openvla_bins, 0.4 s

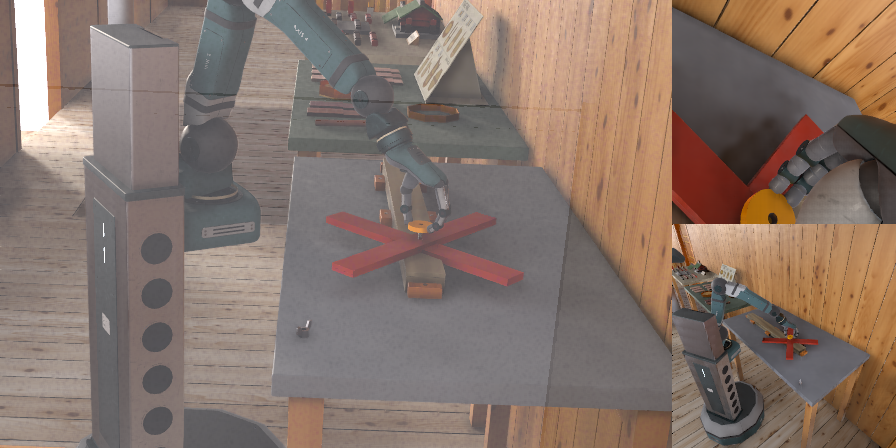R 154 -5 1904, -4 94 33, 80 23 -56, 38, tips 15 17 125, 21 70 126, 4 70 125. Base. Camera 1509, 5 -94 -32

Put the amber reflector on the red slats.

128 135 130 128 128 128 61 128 128 128 128 128 128 128 128 128 128 128 128
